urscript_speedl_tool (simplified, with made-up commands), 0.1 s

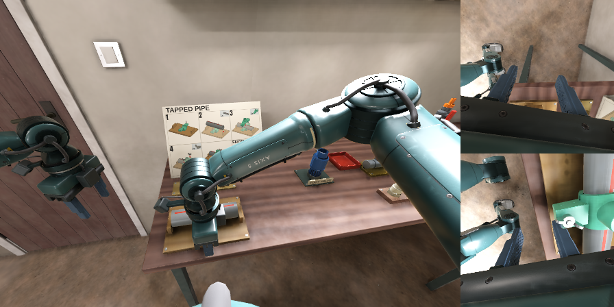R -55 415 214, 1 100 0, -18 0 98, 46. L -365 364 286, 0 100 -1, 9 1 100, 60. Base. Camera 501, 0 58 82, 100 0 0

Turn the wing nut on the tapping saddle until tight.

right: speedl(in_tool([0.085, 0.067, 0.001, 0.00, 0.00, 0.00]), a=5)
right: rq_move(149)
left: speedl(in_tool([0.000, 0.000, 0.000, 0.00, 0.00, 0.00]), a=5)
left: rq_move(116)
set_base([0.000, 0.000, 0.00])
